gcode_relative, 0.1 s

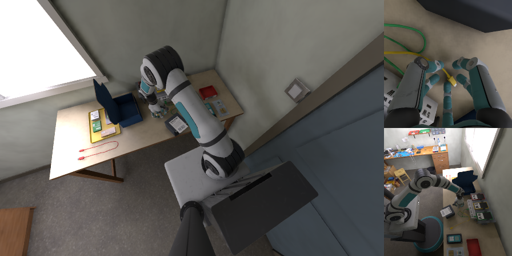R 595 126 876, -4 -13 -99, 31 94 -13, 43, tips 0 -28 147, 27 -8 147, 16 22 146, -21 26 149, -26 -9 146. Base. Camera 0 159 1692, 42 -21 -89, -44 -90 0

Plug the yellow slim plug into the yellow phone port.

G91 G1 X0.0 Y0.0 Z0.0 A0.0 B0.0 C0.0 S44.4
M100 (ring) 2.7 -2.9 -1.2
